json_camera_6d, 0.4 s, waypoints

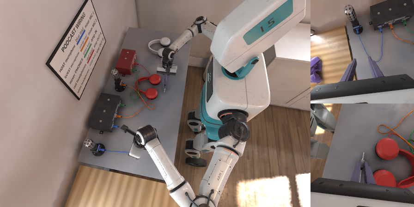R 72 -125 1225, -4 73 69, -99 -13 9, 12. L -115 230 844, -32 44 84, 28 -80 53, 45. Base. Camera 1854, -1 -45 -89
{"right": {"position": [0.072, -0.125, 1.225], "rotation": [-0.153, 0.675, -0.722, -0.987, -0.132, 0.086], "gripper": 0.012}, "left": {"position": [-0.115, 0.230, 0.844], "rotation": [-0.905, -0.404, -0.130, 0.283, -0.803, 0.525], "gripper": 0.045}, "base": [0.000, 0.000, 0.000]}

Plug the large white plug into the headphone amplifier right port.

{"right": {"position": [0.044, -0.207, 1.164], "rotation": [-0.435, 0.675, -0.596, -0.889, -0.427, 0.164], "gripper": 0.000}, "left": {"position": [-0.115, 0.230, 0.844], "rotation": [-0.905, -0.404, -0.130, 0.283, -0.803, 0.525], "gripper": 0.045}, "base": [0.000, 0.000, 0.000]}
